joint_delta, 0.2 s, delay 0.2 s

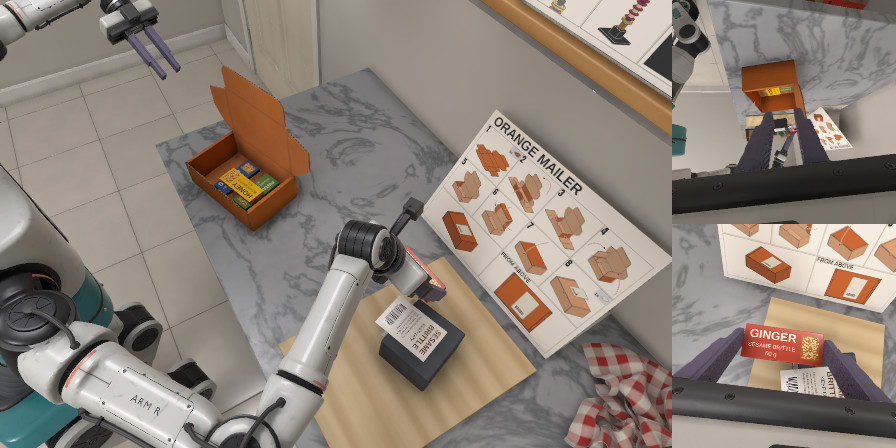R joints 74 77 -67 96 -110 70 32, 558 -498 944, 52 -12 -84, -21 -98 1, 114. L joints 90 50 -86 49 -38 92 93, 567 274 1006, 0 -82 -58, 100 1 0, 30. Torso joints 315. Base. Camera 148 -666 1694, 42 39 -82, 67 -74 0

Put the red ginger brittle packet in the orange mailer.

R525428475644446574660492 L499500500500500499499500 B500500500
